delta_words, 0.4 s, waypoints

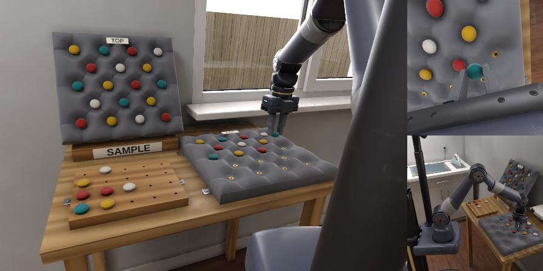R 252 283 776, -1 100 0, 93 1 37, 28. Base. Camera 359, 2 37 93, 100 -5 0

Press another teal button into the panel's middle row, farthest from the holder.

R right 47 away 17 tipaway 0 close 8 B500500500
